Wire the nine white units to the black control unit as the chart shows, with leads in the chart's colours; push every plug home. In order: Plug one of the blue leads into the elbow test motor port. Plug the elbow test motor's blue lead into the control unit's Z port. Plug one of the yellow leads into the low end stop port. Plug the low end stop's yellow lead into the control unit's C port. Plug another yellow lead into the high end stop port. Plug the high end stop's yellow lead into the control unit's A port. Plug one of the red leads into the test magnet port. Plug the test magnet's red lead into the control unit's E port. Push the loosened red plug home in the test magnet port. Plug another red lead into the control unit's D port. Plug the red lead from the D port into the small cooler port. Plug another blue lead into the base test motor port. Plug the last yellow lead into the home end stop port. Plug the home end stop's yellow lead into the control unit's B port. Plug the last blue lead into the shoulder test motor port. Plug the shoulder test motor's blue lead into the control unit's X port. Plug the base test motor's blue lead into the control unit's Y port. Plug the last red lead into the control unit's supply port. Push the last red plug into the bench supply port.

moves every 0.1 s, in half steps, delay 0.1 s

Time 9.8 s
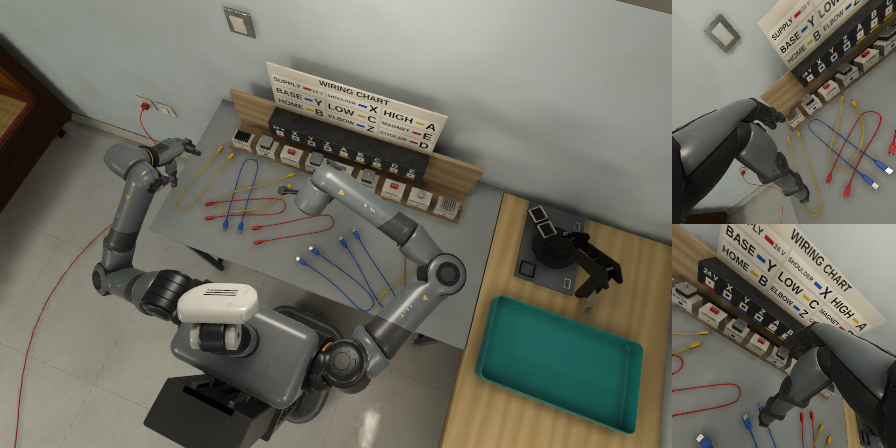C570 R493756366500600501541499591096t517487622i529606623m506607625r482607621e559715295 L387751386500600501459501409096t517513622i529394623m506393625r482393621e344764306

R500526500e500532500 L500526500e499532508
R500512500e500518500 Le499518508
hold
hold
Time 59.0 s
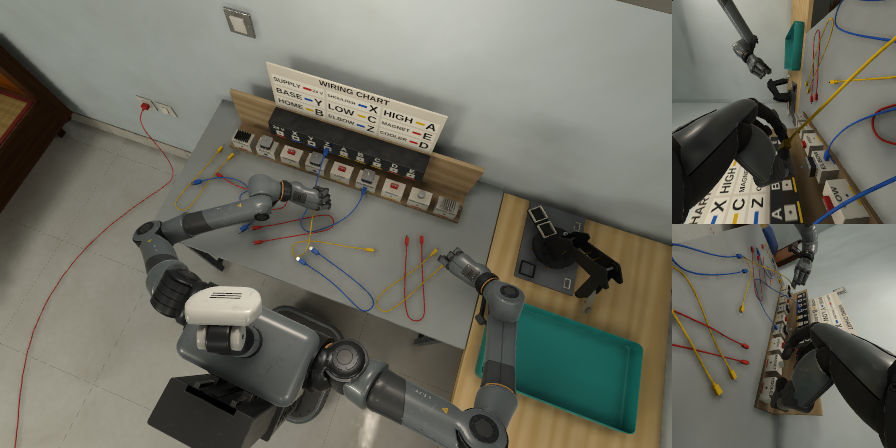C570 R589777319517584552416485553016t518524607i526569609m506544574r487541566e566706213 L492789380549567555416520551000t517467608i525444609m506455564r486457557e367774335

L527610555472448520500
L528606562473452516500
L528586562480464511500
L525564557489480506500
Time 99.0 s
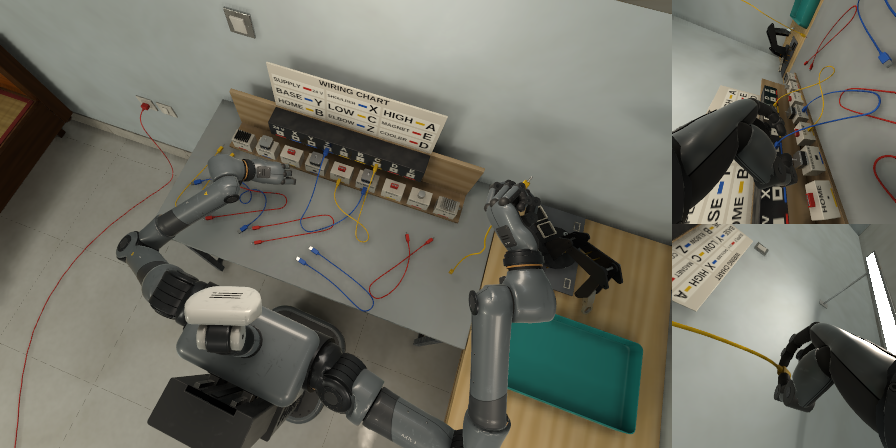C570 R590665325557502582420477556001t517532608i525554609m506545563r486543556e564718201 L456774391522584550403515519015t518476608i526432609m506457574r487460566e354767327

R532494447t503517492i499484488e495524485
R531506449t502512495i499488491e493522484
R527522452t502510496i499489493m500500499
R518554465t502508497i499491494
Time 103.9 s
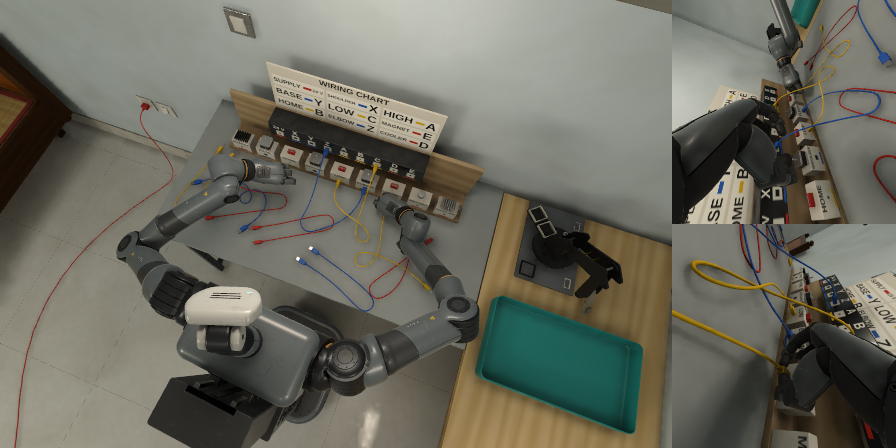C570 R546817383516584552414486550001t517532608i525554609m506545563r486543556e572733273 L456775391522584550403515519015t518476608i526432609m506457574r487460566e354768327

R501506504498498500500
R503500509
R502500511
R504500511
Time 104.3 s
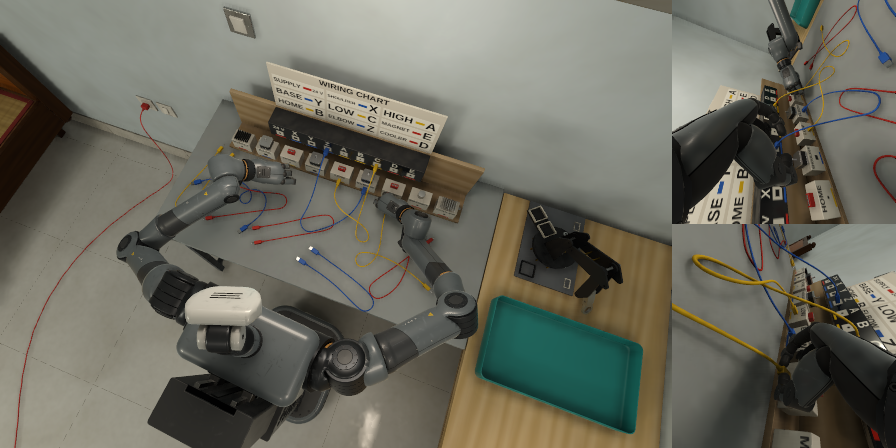C570 R546818384515584551414486549001t517532608i525554609m506545563r486543556e571733276 L456775391522584550403515519015t518476608i526432609m506457574r487460566e354768327

R504500511506500499500
R503500507513500496500
R502500502517500493500
R500500500520500491500t501509496m500500501
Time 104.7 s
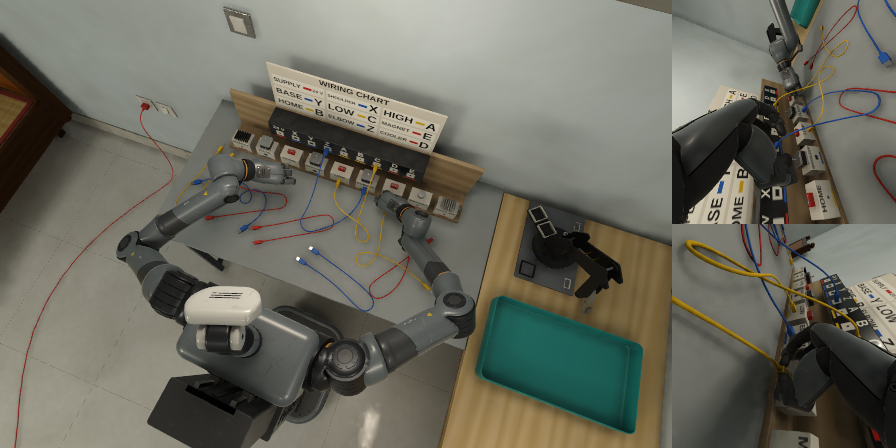C570 R547818386517581556414485548001t517532608i525554609m506545563r486543556e572739272 L456775391522584550403515519015t518476608i526432609m506457574r487460566e354768327

R502500500516500493500t501509497
R502500500511500496500
Rt502509496
Rt502511495i499489492
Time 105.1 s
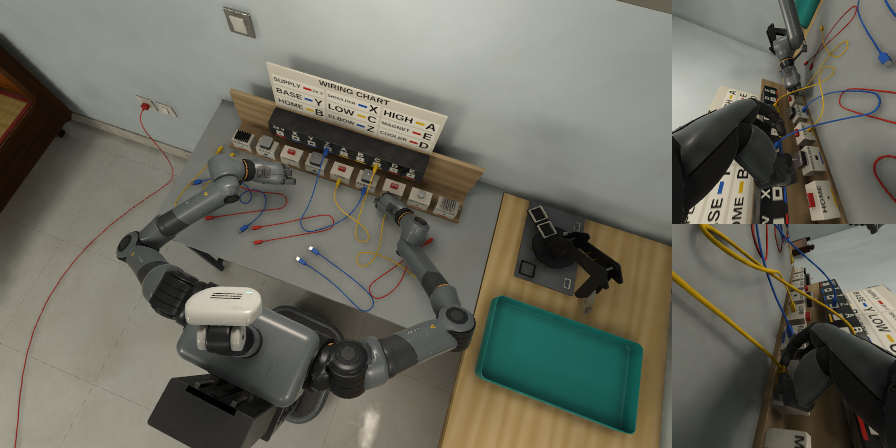C570 R547818386520574564413484546001t517532608i525554609m506545563r486543556e572746267 L456775391522584550403515519015t518476608i526432609m506457574r487460566e354768327

Rt502509496i499491494
Rt502511496i499489493
Rt502513495i499488492
R502498502t502515493i499487491
R503498507t503517492i499485490
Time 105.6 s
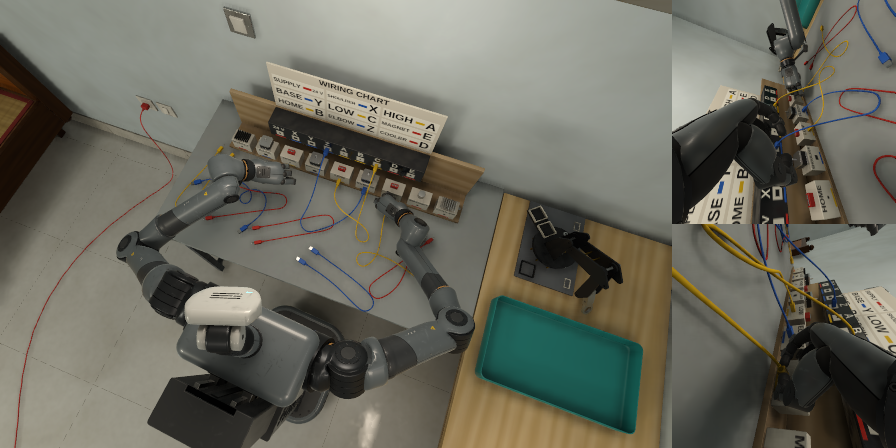C570 R547818386520574564413484546001t517532608i525554609m506545563r486543556e572747267 L456775391522584550403515519015t518476608i526432609m506457574r487460566e354768327

R506498511t503518491i499484489
R509498518500500498500
R511496518
R511496518
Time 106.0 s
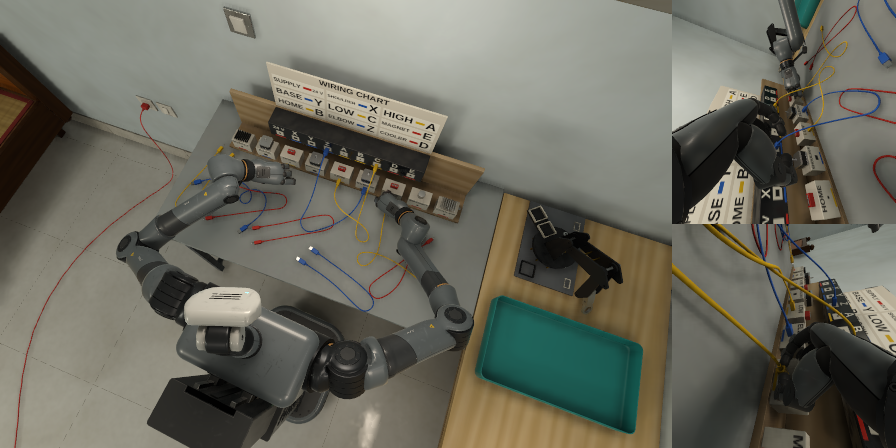C570 R548817388521574564413484546001t517532608i525554609m506545563r486543556e571746269 L456774391522584550403515519015t518476608i526432609m506457574r487460566e354768327

hold
hold
R505498505t502513494i499488492
R504498501t501504498i500496498
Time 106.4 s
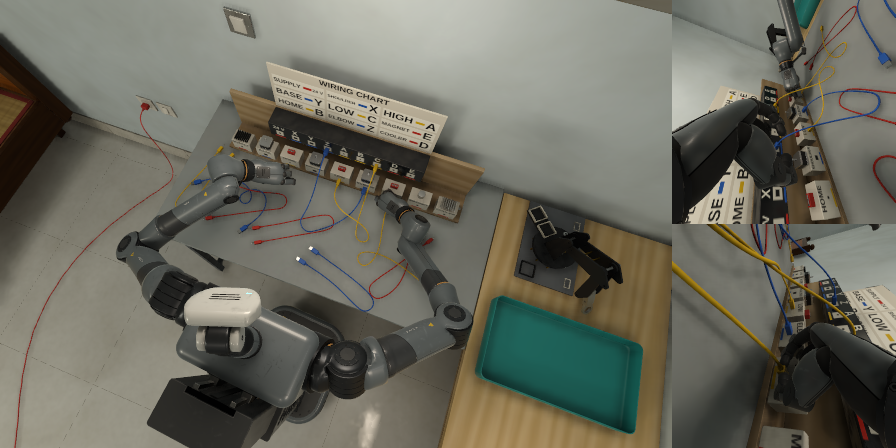C570 R548817388521574564413484546001t517532608i525554609m506545563r486543556e571746270 L456774391522584550403515519015t518476608i526432609m506457574r487460566e354768327

R502498498t500499500i500501500
R503498496t500498500i500501500
R500498488t500498500i500502500
R499498471t500497500i500502500
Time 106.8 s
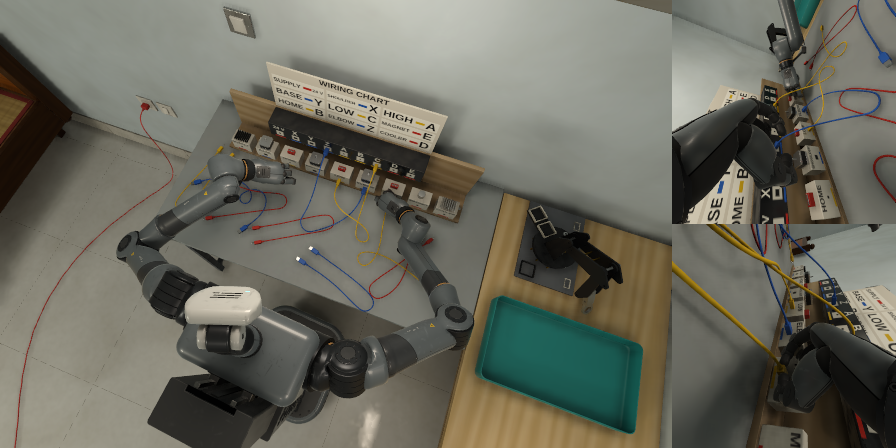C570 R548817387521574564413484546004t517530608i525557610m506545563r486543556e572746268 L456775392522584550403515519015t518476608i526432609m506457574r487460566e354768327

R498494443t500494501i501508499m500499502r500499502
R496492418t500498500i501506499m500499505r500499504
R496488404t500494500i501508499m500500506r500499505
R494486404t500495500i501506500m500500506r500499505
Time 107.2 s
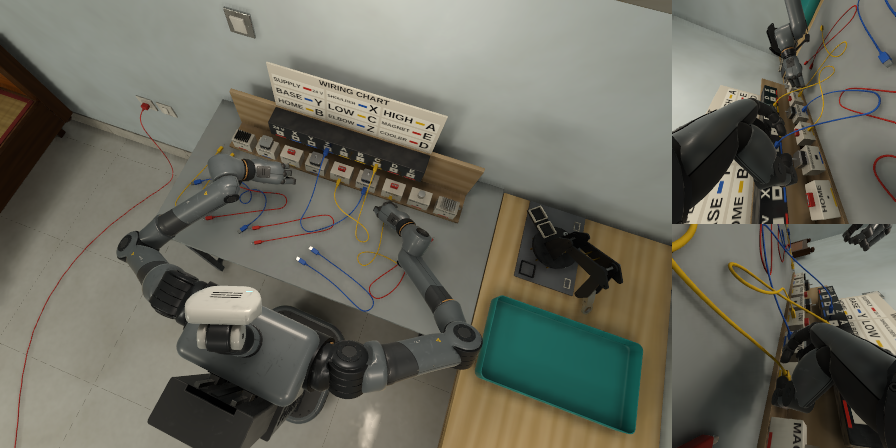C570 R548815371521574564413484546012t517526608i526565609m506544568r487542560e575745252 L456775391522584550403515519015t518476608i526432609m506457574r487460566e354768327

R491472411t500497500m500500505r500499505
R490458417500502502500m500499504r500499505
R494448432500510502500t500501500m500500503
R497450445500522502500m500500502
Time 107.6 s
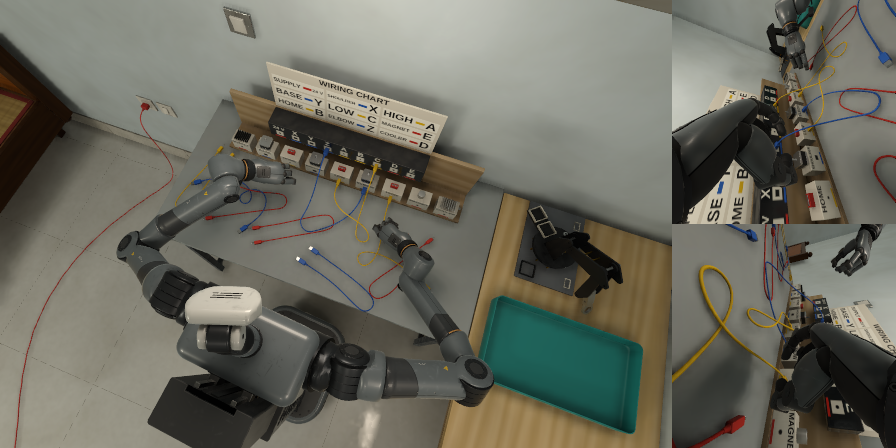C570 R547807354523574564414484549016t517523608i526569609m506544574r487540566e576740234 L456775392522584549403515519015t518476608i526432609m506457574r487460566e354768327

R508470455497536504500
R519494459495550503500
R528506458495562503500
R535508453497572504500e455578445
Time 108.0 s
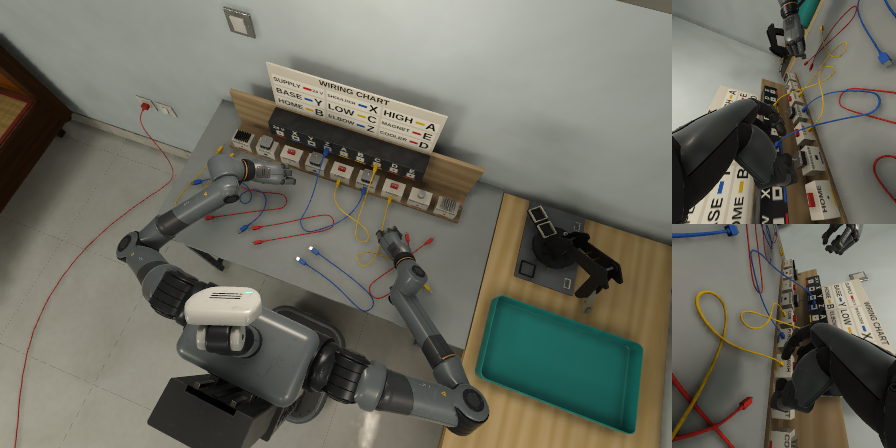C570 R550804344541576551436484575016t517523608i526569609m506544575r487540566e570749219 L456775392522584549403515519015t518476608i526432609m506457574r487460566e354768327

R538508448497578506500
R538510448497580506500
R537512450497580506500
R539510450499580506500
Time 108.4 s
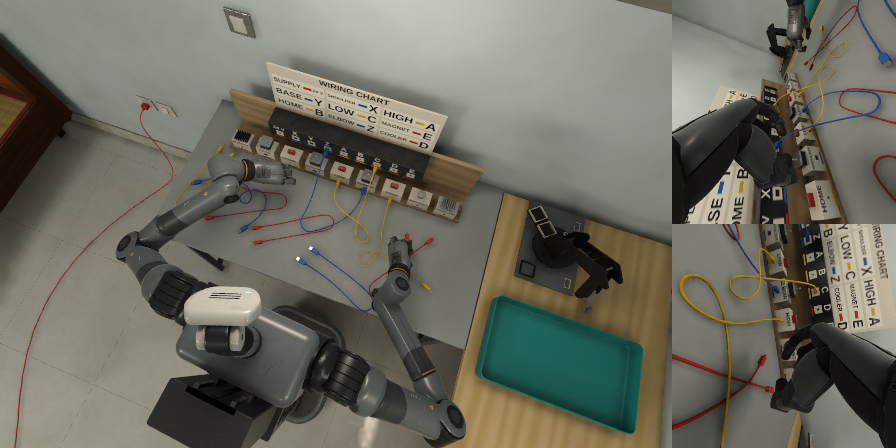C570 R559805333556579524481484597016t517523608i526569609m506544575r487540566e563761213 L456775391522584550403515519015t518476608i526432609m506457574r487460566e354767327

R539512450499580504500
R541512450499580504500e461566528
R541510450501578504500e465558537
R541510450501580504500e465554540
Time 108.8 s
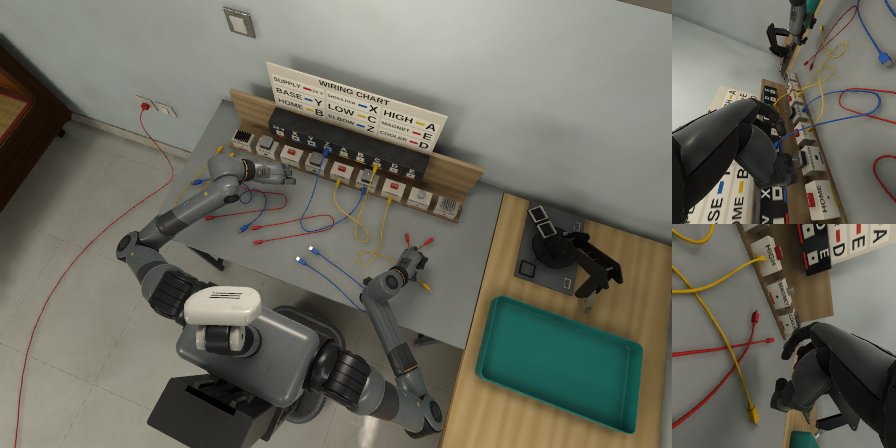C570 R569807319556582487545483588016t517523608i526569609m506544575r487540566e552778216 L456775391522584550403515519015t518476608i526432609m506457574r487460566e354767327

R538516454501574504500e466548541
R531524461501562504500e472538534
R521538473502544502500
R512550488500524500500
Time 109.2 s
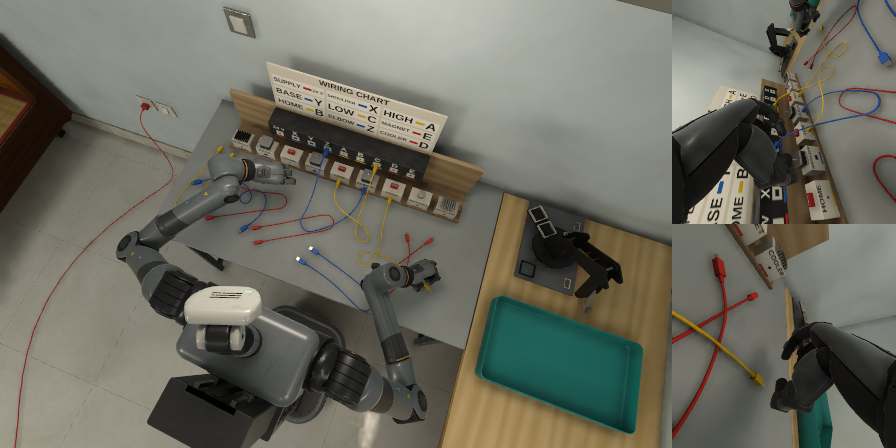C570 R576813309542584466580484558016t517523608i526569609m506544575r487540566e546786222 L456775392522584550403515519015t518476608i526432609m506457574r487460566e354768327

R505546495500510500500
hold
hold
R498500502
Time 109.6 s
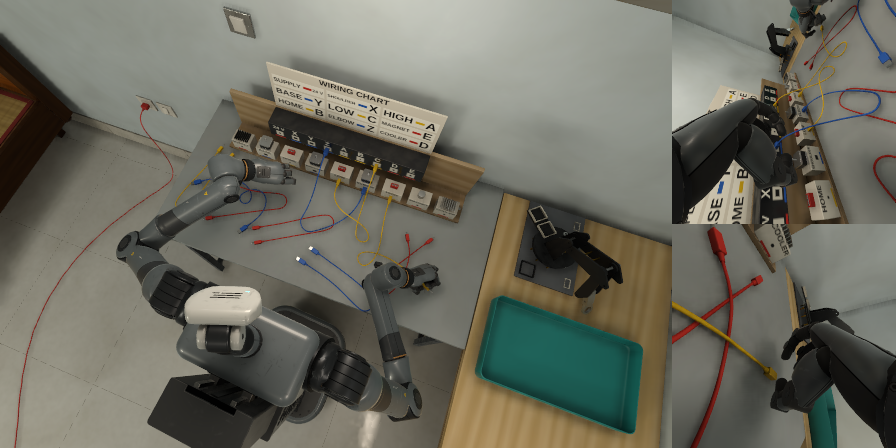C570 R577818309540584464582484555016t517523608i526569609m506544575r487540566e544788222 L456775391522584550403515519015t518476608i526432609m506457574r487460566e354767327

hold
hold
R505510497498500500500
R507518495496500501500
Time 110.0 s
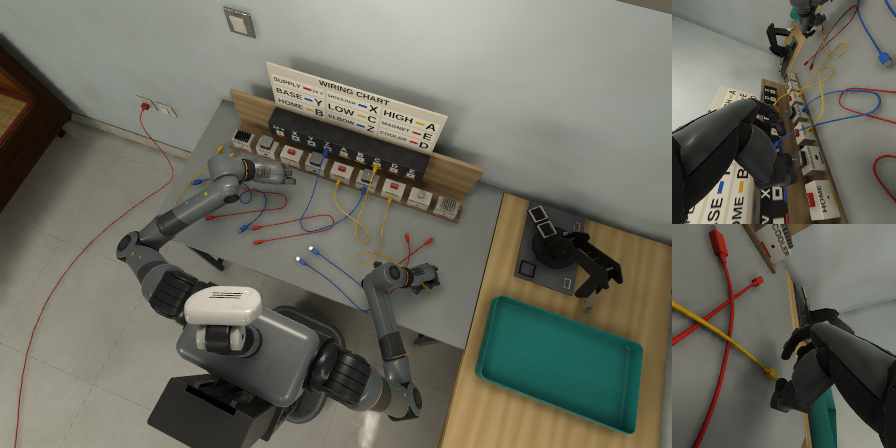C570 R576819309540584464582484555016t517523608i526569609m506544575r487540566e544788223 L456775392522584550403515519015t518476608i526432609m506457574r487460566e354767327

R507526495
R504528499t500503500i500497500
R500524498t500505500i500495500
R500514500i500495500
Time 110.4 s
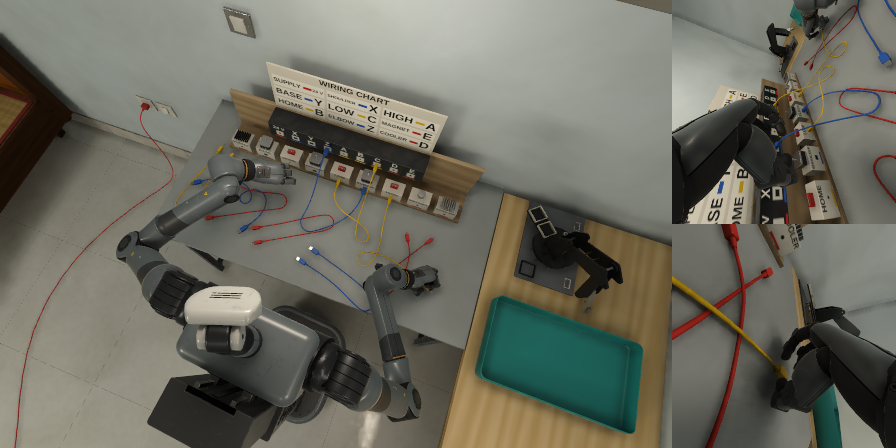C570 R578825308540584463582485555013t517526608i526566609m506544575r487540566e543788222 L456775392522584550403515519015t518476608i526432609m506457574r487460566e354767327

R500506500i500495500
Ri500495500
Rt501502500i500495500
Rt501503500i500495500
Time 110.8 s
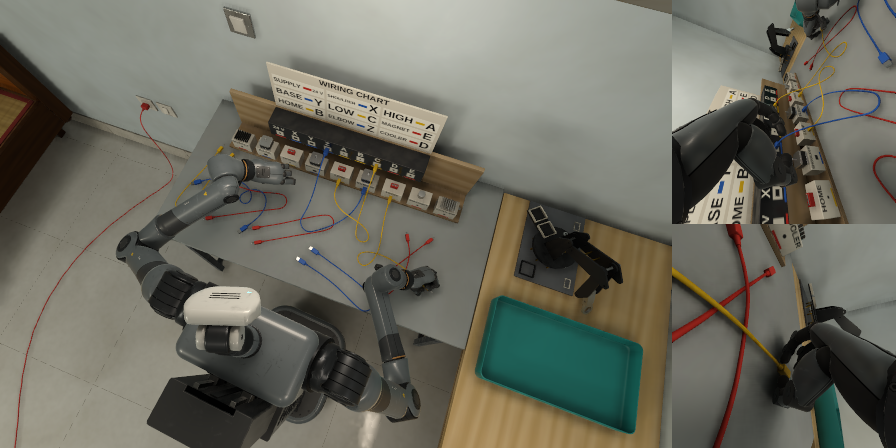C570 R578825308540584463582485555007t517528608i525560609m506544575r487540566e543788222 L456775391522584550403515519015t518476608i526432609m506457574r487460566e354767327

Rt500504500i499495500
Ri499495500
Rt500503500i499495501
Rt501502499i500498499
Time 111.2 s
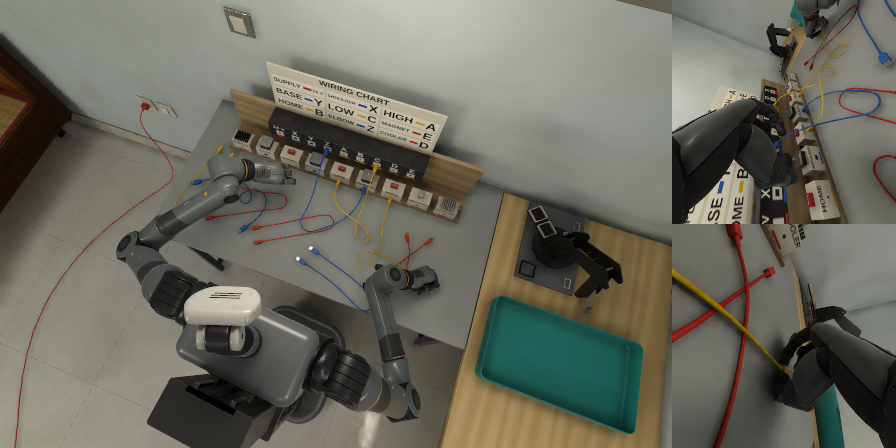C570 R578825308540584463582485555001t517531608i525556609m506544575r487540566e543788222 L456775391522584550403515519015t518476608i526432609m506457574r487460566e354767327

R498502498t502508495i500493495m500500498r500500498
R500490498t503515492i499488491m500500497r500500497
R500472500t503516492i499486491m500500497
R495442505500498500500t502513494i499488493m500500497r500500497e515490507
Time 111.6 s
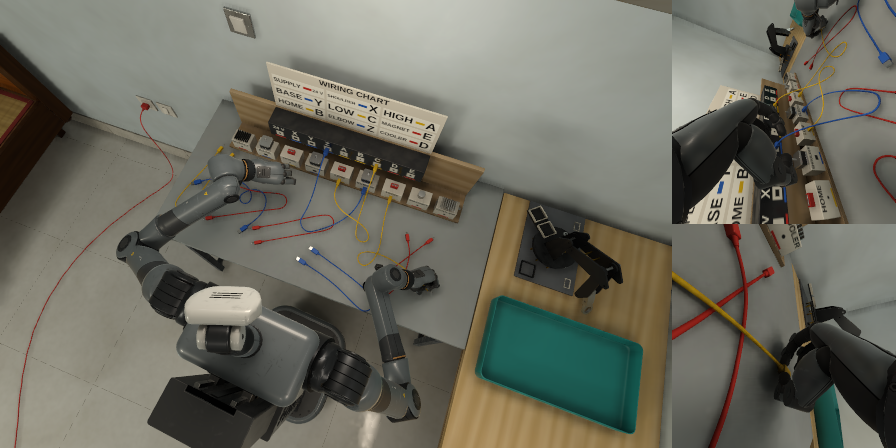C570 R578823308540584463582485555001t517533607i525555608m506544572r487540564e543788222 L456775391522584550403515519015t518476608i526432609m506457574r487460566e354768327

R487420514500492500500t501508497i499492496m500500497r500500497
R468422535500476500500m500500497r500500497
R445438557500462500500m500500497r500500497
R428454577500450500500m500500497
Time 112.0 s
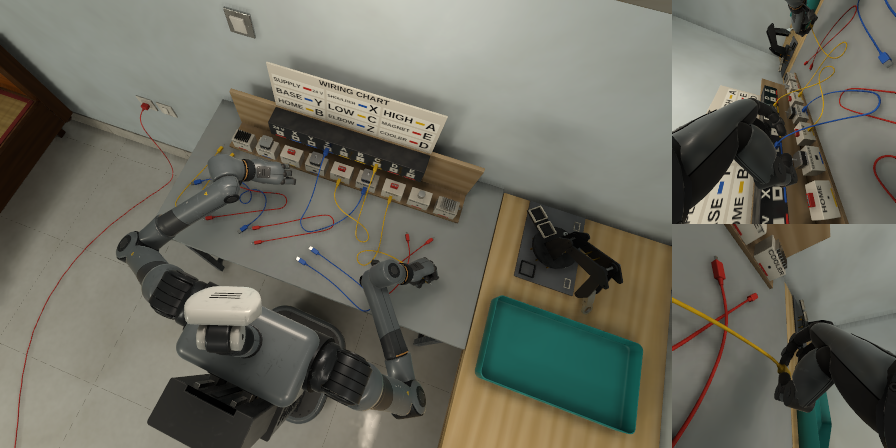C570 R571807315546584470572485568001t517532607i525555609m506544568r487540560e547786226 L456775391522584550403515519015t518476608i526432609m506457574r487460566e354767327

R418466585500442500500m500500497r500501497e520494538
R413472588500438500500t502510496i499490494m500500497e521492542
R413474588500438500500t502512495i499488493e518492546
R413474590502438502500t502514494i499487492m500501498r500501499e516492549
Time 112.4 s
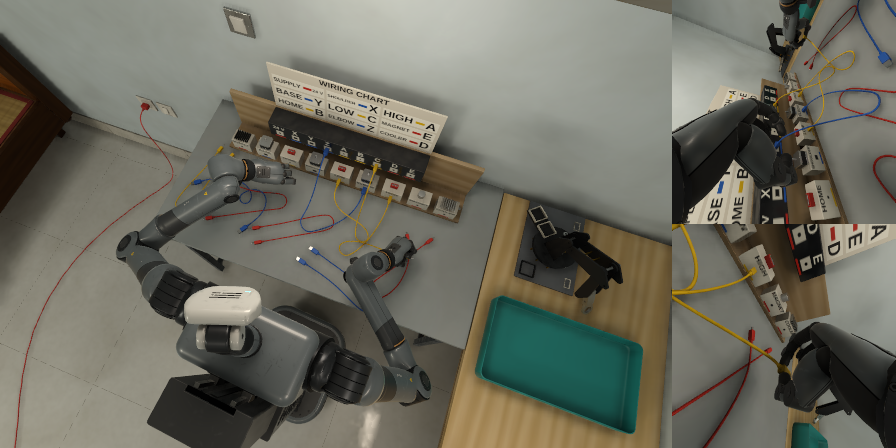C570 R553800335555583492536486592001t517532607i525555609m506544565r487541557e551785235 L456775391522584550403515519015t518476608i526432609m506457574r487460566e354767327

R415476591502438502500t503515493i499486491e515490551
R415476591502438502500t503517491i499484489r500501499e515488555
R415474591502438502500
R417474591502438502500t504518491i499483489
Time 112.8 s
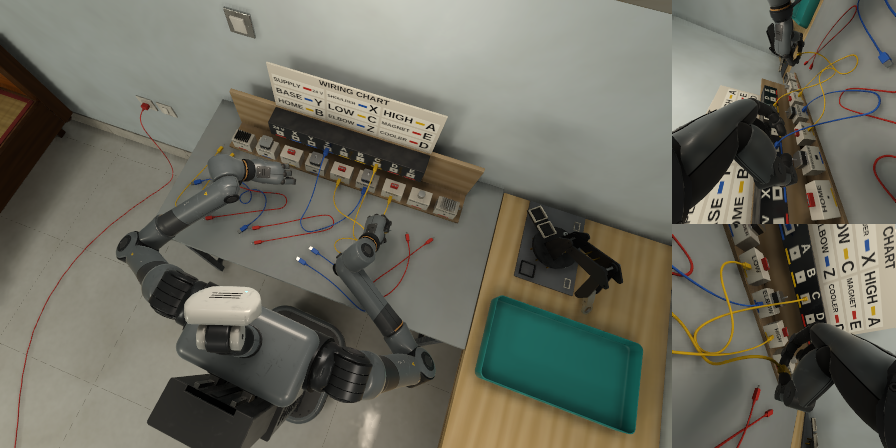C570 R535795355553583516492486599001t517533607i525555609m506545563r486542556e554782248 L456775391522584550403515519015t518476608i526432609m506457574r487460566e354767327

R417474591502436502500
R417474591502436502500
R419474591502438502500
R419474591502438502500
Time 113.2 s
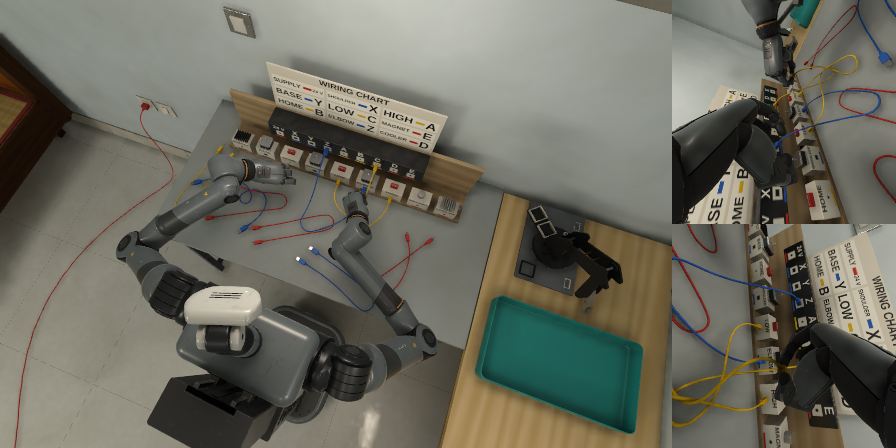C570 R516789375540583538449486585001t517533608i525555609m506545563r486542556e555777264 L456775391522584550403515519015t518476608i526432609m506457574r487460566e354767327

R421474590502438502500
R431476581502446502500
R441480569501454504500
R465498549501470504500
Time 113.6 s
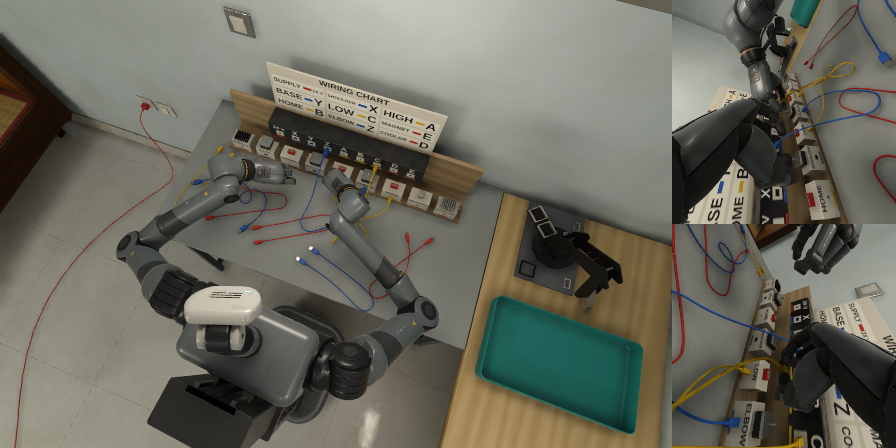C570 R502785391524583550422486561001t517533608i525555609m506545563r486542556e555769278 L456775392522584550403515519015t518476608i526432609m506457574r487460566e354767327

R486514532502486502500
R506514534
R515502541500498502500t503517492i499485489
R520500548t502512495i499488492m500500499r500501500
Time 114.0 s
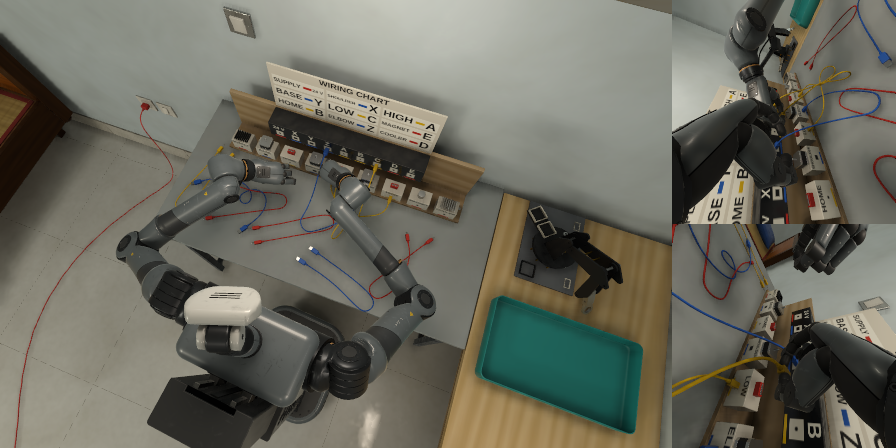C570 R500786401518583552416485552001t517533608i525555609m506545563r486542556e552764287 L456774391522584550403515519015t518476608i526432609m506457574r487460566e354767327

R520500548
R516498537t502511495i499490493
R510498524t503513494i499488492
Rt503512495i499489493
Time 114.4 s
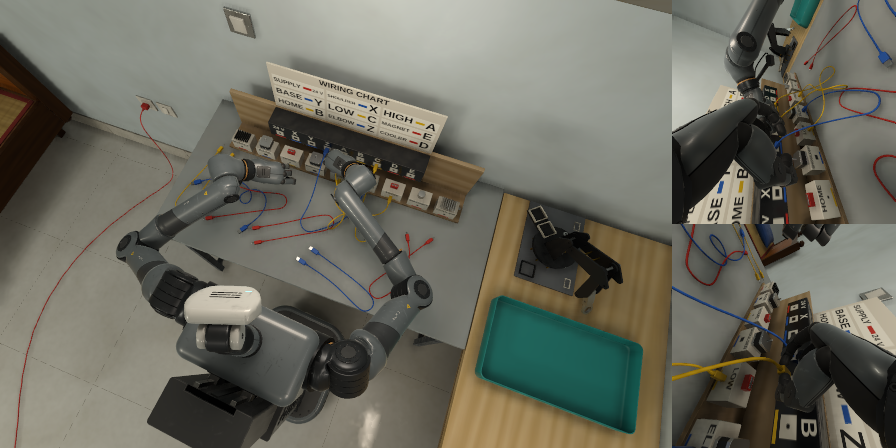C570 R503786409517584552416485552001t516532608i525555609m506545562r486543556e550760292 L456775392522584550403515519015t518476608i526432609m506457574r487460566e354767327

R502500502t503509496i499491494
Rm500500501
hold
hold
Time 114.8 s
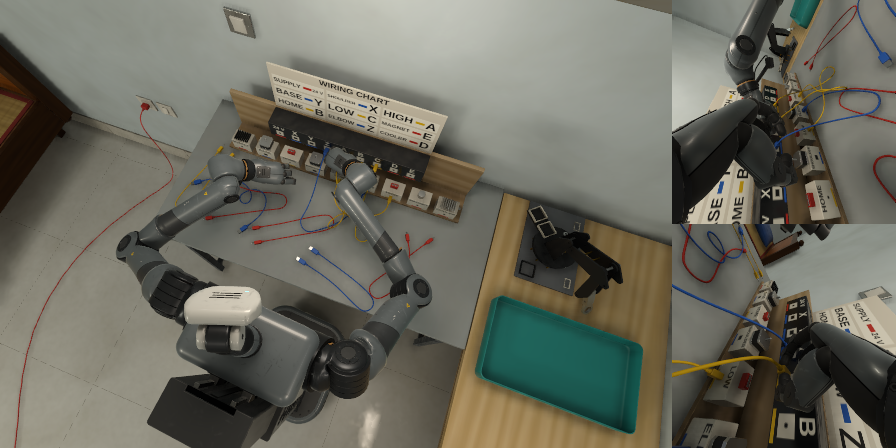C570 R503786409517583552416485552001t516532608i525555609m506545563r486543556e550760292 L456775392522584550403515519015t518476608i526432609m506457574r487460566e354767327

R500502500502500498500
R500506502
R499508504
R499508504
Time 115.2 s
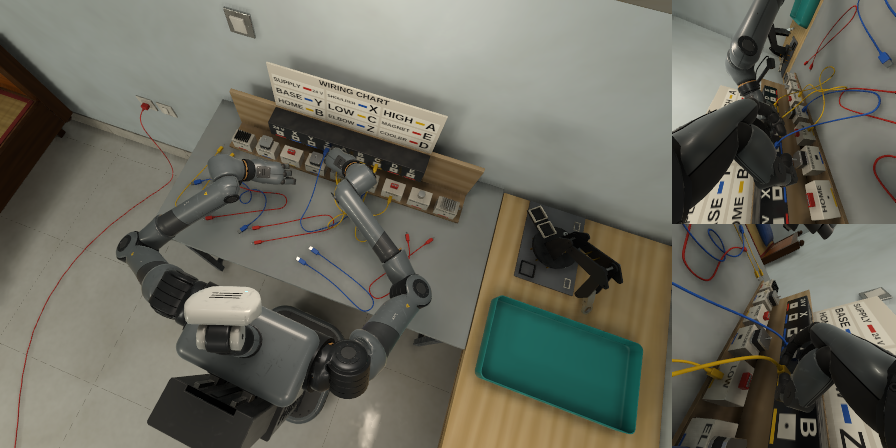C570 R503787410518583553416485552001t516532608i525555609m506545563r486543556e550761292 L456775391522584550403515519015t518476608i526432609m506457574r487460566e354767327

R501506506
R505502509
R506498511
R506498513502500498500
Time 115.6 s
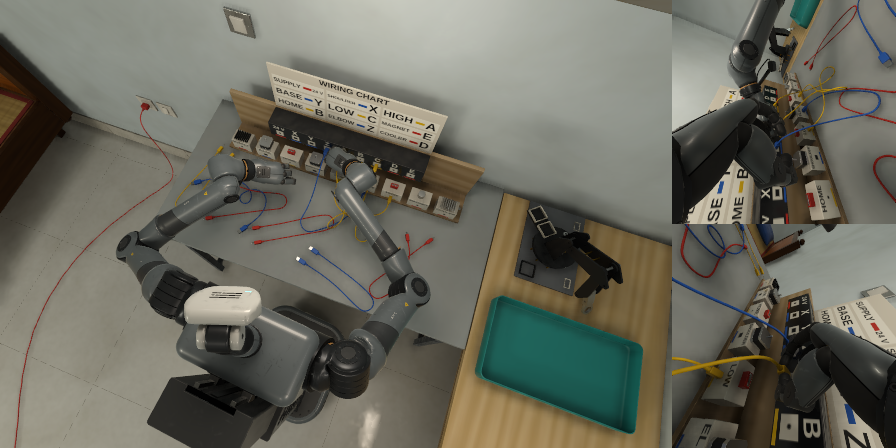C570 R504788412518583553416485552001t516532608i525555609m506545563r486543556e549760293 L456775392522584550403515519015t518476608i526432609m506457574r487460566e354767327

R504500511509500495500
R503500505516500493500
R502500500520500491500i499490493
R502500500522502492500t502512495i499489492
